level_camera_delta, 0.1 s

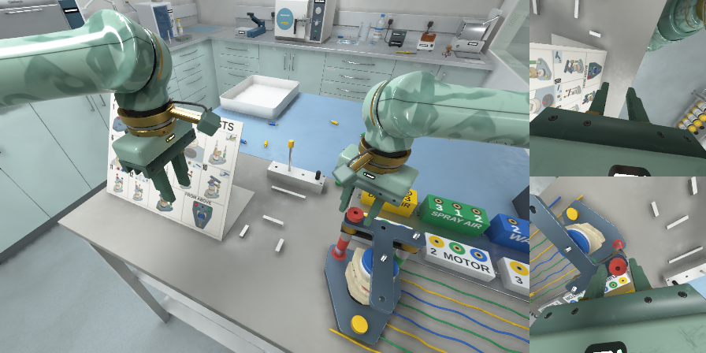R 175 339 276, -1 100 -1, -75 0 66, 39. L -157 282 285, 0 100 0, -36 0 -93, 32. Base. Head 0 42. Camera 512, 0 67 74, 100 0 0

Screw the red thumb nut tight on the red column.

R500501500501453500500 L500500500 B500500500 E501500
